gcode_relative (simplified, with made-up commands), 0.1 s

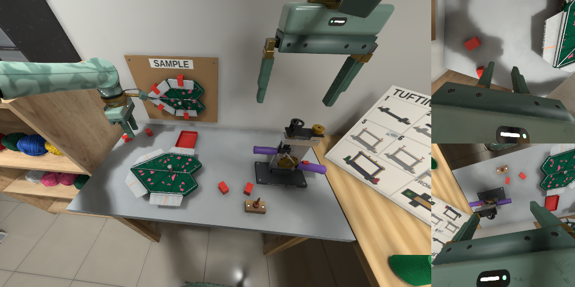R 462 -111 344, 0 0 -100, 0 100 0, 110. L 600 369 99, -2 -1 -100, -98 -21 2, 38. Base. Head 5 47. Camera 208 8 476, 68 7 -73, 10 -100 0

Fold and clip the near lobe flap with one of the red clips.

T2 G91 G1 X11.1 Y15.7 Z-8.8 A0.1 B-0.1 C4.7 S37.7
